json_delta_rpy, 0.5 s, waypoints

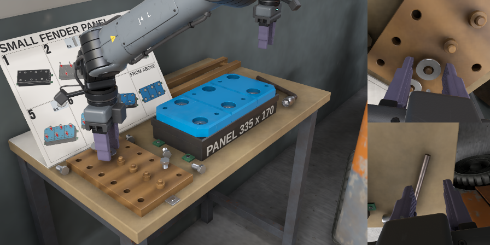R 289 -261 112, 0 0 -100, 17 -99 0, 40. L 288 386 21, 0 0 -100, -50 87 0, 42. Base. Camera -362 831 511, 60 -64 -48, -74 -68 -1

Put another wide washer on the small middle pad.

{"right": {"position": {"x": 0.2, "y": -0.1, "z": 0.1}}, "left": {"position": {"x": 0.4, "y": 0.0, "z": 0.1}, "rotation": {"roll": 0.3, "pitch": 0.0, "yaw": 0.0}, "grip": 0.37}, "base": {"forward": 0.0, "left": 0.1, "turn_left": 0.0}}
